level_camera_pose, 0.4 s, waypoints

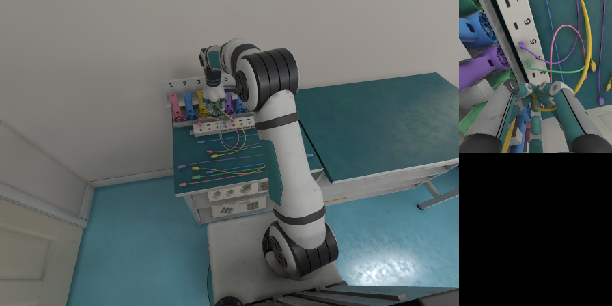R -63 630 669, 1 100 -1, -88 0 -48, 9, tips 0 -14 145, 9 -3 143, 6 8 143, -7 11 144, -11 -3 144. Base. Head -10 56. Camera 756, 0 83 56, 100 0 0
R484657417501600499412500452009t500500500i500500500m500500500r500500500l500500500 B500500500 E500500

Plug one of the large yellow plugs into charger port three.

R484672418500600500412500452000t500518489i479507485m487482485r514479483l523507483
